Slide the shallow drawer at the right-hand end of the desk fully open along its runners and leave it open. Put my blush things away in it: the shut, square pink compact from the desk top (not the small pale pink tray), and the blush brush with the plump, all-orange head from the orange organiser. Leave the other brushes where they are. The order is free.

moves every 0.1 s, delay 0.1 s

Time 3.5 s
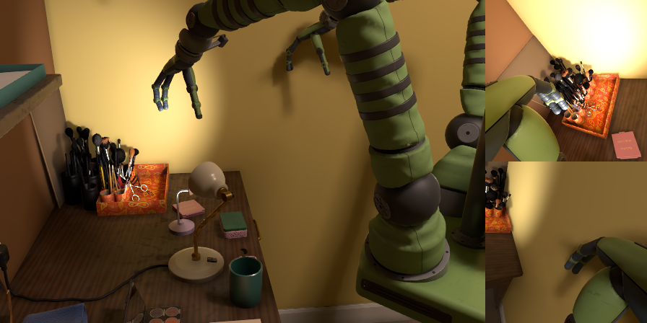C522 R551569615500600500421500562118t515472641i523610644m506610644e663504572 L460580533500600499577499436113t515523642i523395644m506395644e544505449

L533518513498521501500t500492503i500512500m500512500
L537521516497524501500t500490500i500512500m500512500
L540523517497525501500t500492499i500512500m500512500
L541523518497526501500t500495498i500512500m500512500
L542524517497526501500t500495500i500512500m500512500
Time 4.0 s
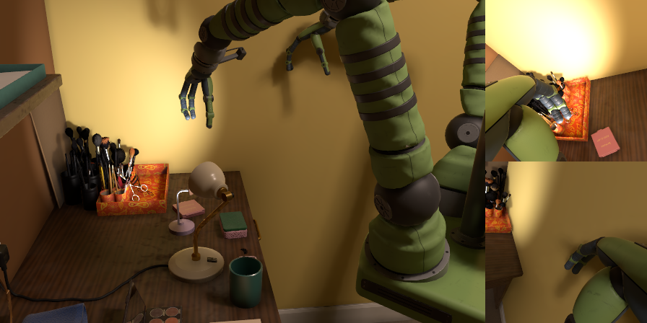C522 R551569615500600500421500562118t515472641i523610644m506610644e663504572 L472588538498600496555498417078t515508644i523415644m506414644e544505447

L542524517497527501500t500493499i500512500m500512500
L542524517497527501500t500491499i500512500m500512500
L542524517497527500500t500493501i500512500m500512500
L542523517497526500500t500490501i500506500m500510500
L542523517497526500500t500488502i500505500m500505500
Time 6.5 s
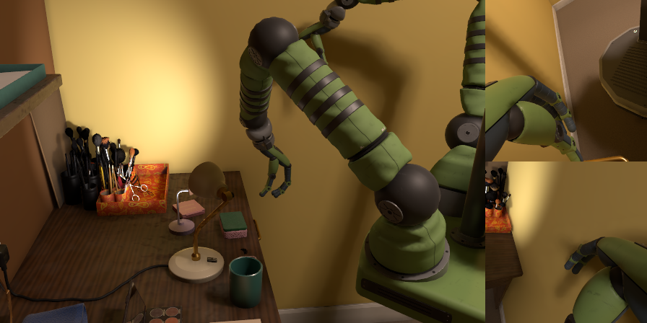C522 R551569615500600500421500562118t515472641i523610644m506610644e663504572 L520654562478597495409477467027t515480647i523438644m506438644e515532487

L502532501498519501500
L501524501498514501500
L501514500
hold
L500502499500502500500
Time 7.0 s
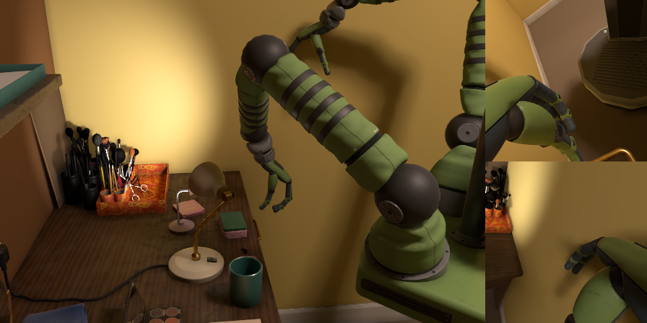C522 R551569615500600500421500562118t515472641i523610644m506610644e663504572 L520665563476597497404476487027t515480647i523438644m506438644e512542495

hold
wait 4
L501498499
hold
hold
L498504498
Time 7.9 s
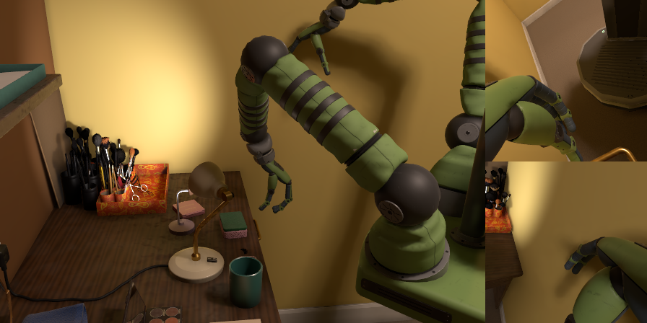C522 R551569615500600500421500562118t515472641i523610644m506610644e663504572 L520666563476597497404476489027t515480647i523438644m506438644e511542495

L493511498
L487522498
R500499499 L482529498
L481532497500499500500
L482532497
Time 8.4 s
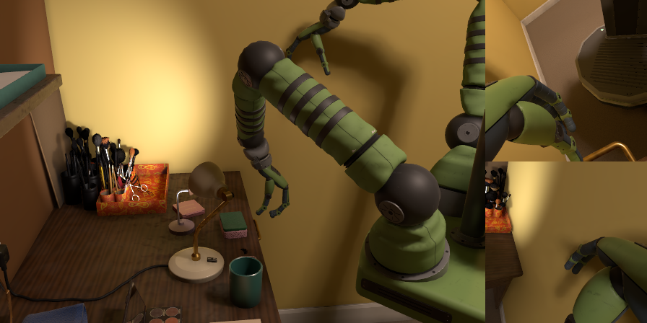C522 R551569615500600500421500562118t515472641i523610644m506610644e663504572 L517671563476597497404476489027t515480647i523438644m506438644e509546496

L486530497
L489527498
L493525498
L495521499
L497514499
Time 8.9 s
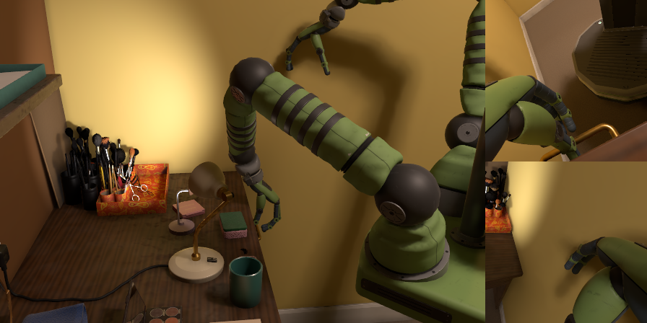C522 R551569615500600500421500562118t515472641i523610644m506610644e663504572 L511683562476597497404476488027t515480647i523438644m506438644e505555499

L498507499
hold
Lt500498500i500503500m500503500
Lt500496499i500505500m500505500
Li500505500
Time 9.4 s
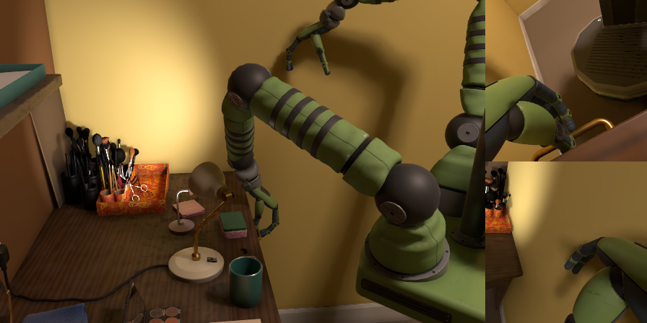C522 R551569615500600500421500562118t515472641i523610644m506610644e663504572 L510686562476597497404476488026t515479647i523439644m506438644e504557499

Lt500496500i500505500m500505500
Lt499500500i500505500m500505500
Lt500501500i500505500m500505500
Li500505500m500505500
Li500505500m500505500
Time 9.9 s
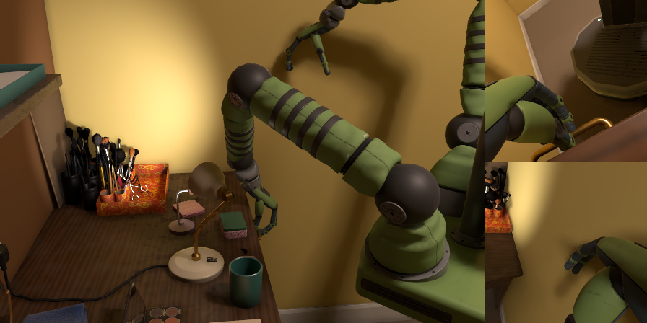C522 R551569615500600500421500562118t515472641i523610644m506610644e663504572 L510686562476597497404476488014t515476647i523447644m506447644e504557499

Li500505500m500505500
Li500506500m500505500
Lt500499500i500501500m501500500
Lt501483500i498508496m500503498
Lt502467497i495516490m499507495
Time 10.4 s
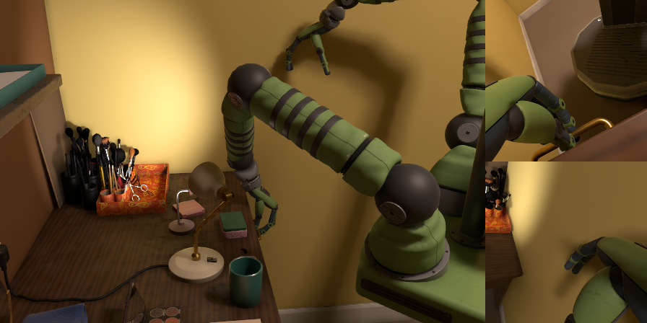C522 R551569615500600500421500562118t515472641i523610644m506610644e663504572 L510686562476597497404476488008t515476647i524453644m506453644e504557499

Lt503456492i494522486m499511493
L502499500t503460492
Lt504461492i495524486m500510495
L507498501t504463492
L513498501m499510495
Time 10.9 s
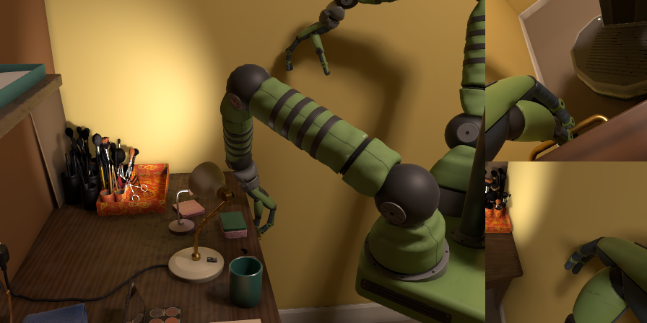C522 R551569615500600500421500562118t515472641i523610644m506610644e663504572 L509687561476597497404476487000t515466647i523454643m506456642e503558499

R501499499 L522498502
L536498503
L551498505e519491518
L563498507e525489523
L573498508e530488527
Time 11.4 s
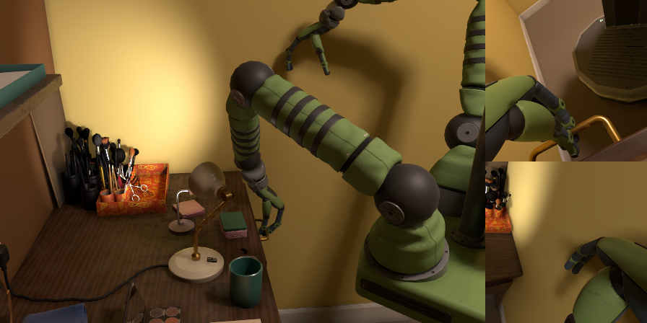C522 R551569615500600500421500562118t515472641i523610644m506610644e663504572 L517687562476597497404476487000t514467647i523455643m505457642e506556501

L578498508e533489529
L581498509e536490530
L582498509e538491531
L582498509e540492531
L582498509e543493531
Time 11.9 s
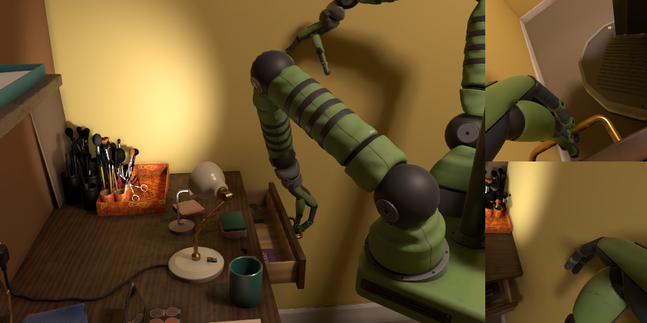C522 R551569615500600500421500562118t515472641i523610644m506610644e663504572 L544687566476597497404475487000t515467647i523455643m505457642e517552511

L581498509t503462492i494523487m500507496e546494531
L581498509
L580498509
L575498508
L567498507
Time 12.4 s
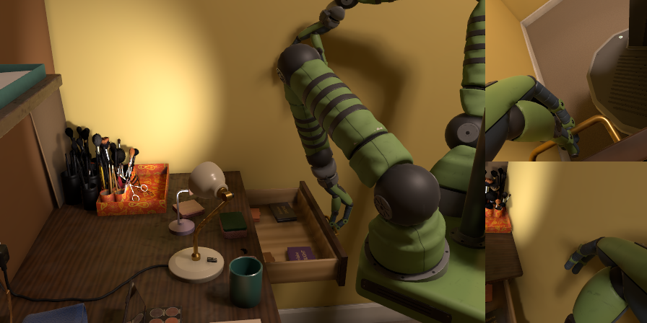C522 R551569615500600500421500562118t515472641i523610644m506610644e663504572 L573687569476597497404475488000t515467647i522455643m506457642e533550522

R501499499 L555498506
L544498505
L536498504
L531498504
L529498504
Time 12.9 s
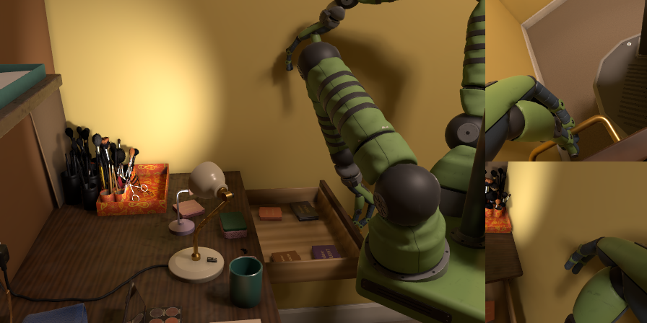C522 R551569615500600500421500562118t515472641i523610644m506610644e663504572 L589687571476597497404475488000t515467647i522455643m506457642e546549529

L526498503
L520498503
L515498502
Lt504459491i495521487m500507495
hold
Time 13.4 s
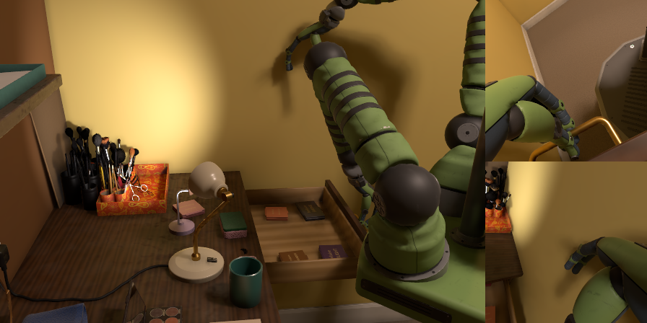C522 R551569615500600500421500562118t515472641i523610644m506610644e663504572 L594687572476597497404475488000t514469647i522457643m506459641e550549530

L511498502
hold
Lt503468494i497516491m499505496
R501499499 L510498502t501489499i499506497m500502499
L509498502t500501500i501500500m500499500
L507498502i503499500m501498500
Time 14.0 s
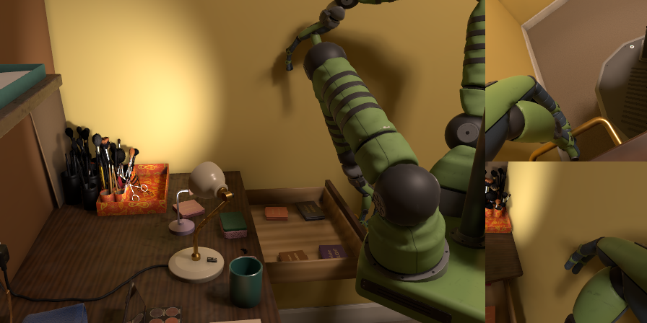C522 R551569615500600500421500562118t515472641i523610644m506610644e663504572 L595687572476597497404476488000t514472647i517457642m506459641e550549530

L503498500t499497500i501497500m500498499
R500499499 L500499500t499495500i501497500m500498499
L499498500t499499501i501492501m500493500
L501491500t500505500i501485501m500486500
L503482500t500508500i501486501m500482501
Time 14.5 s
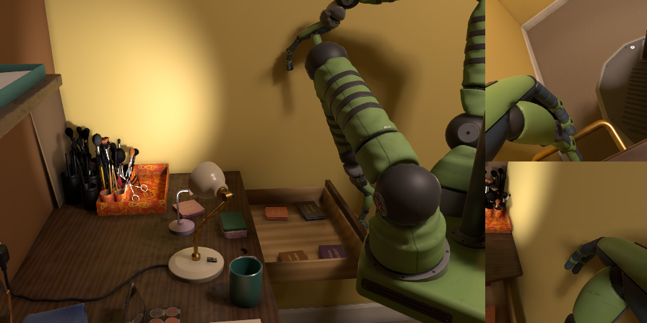C522 R551569615500600500421500562118t515472641i523610644m506610644e663504572 L596687572476597497404476488010t515478647i522452643m507454642e550549531

L507469500t500507499m499487502
L507459500501499500500t500505499i501494500m500492502
L497453500503496501500t500503499i501494500m500495501
L483452500505491501500t500501499m500497500
L463458499507486502500t500498500
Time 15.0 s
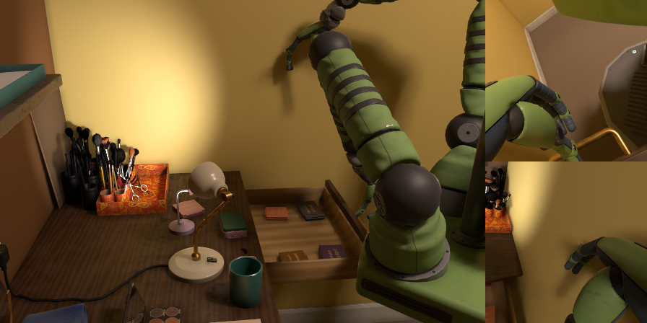C522 R551569616500600500421500562118t515472641i523610644m506610644e663504572 L597676573476597498404476487036t514487647i523436644m506435644e551541525

R500499498 L448464498509482503500
L438470497511479503500
L434472497512478504500
L433473497512477504500
L433473498512477504500
